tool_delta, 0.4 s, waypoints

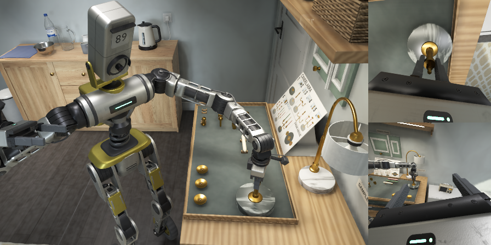R -401 462 619, 100 7 -7, -4 -36 -93, 110. L 243 853 757, 0 100 0, -39 0 -92, 25. Base. Camera 983, -3 58 81, 100 6 0

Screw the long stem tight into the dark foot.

L500500500500500496511
